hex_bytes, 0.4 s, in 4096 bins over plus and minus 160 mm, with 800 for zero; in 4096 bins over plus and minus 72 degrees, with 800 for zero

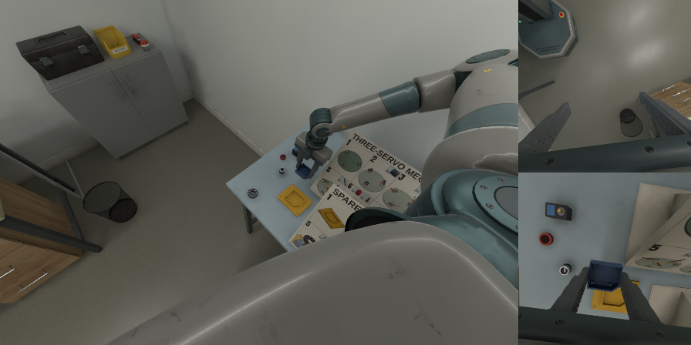R 190 678 445, 0 100 1, 67 0 -74, 57. L -654 346 77, 0 100 0, -90 0 -43, 128. Base. Head -25 57. Camera 779, 0 84 54, 100 0 0

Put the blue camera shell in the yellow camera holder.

54A95EA0E800800800A26800804802800800800000800800800800800
